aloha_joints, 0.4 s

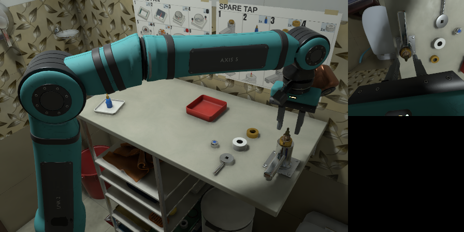R joints 57 8 87 0 85 -45, 426 -572 141, 0 0 -100, 21 98 0, 36. Camera -261 -525 629, 76 32 -56, 34 -94 -7
[1.002, 0.137, 1.526, 0.001, 1.479, -0.793, 0.32]

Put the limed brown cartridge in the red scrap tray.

[1.002, 0.136, 1.577, 0.000, 1.421, -0.688, 0.32]
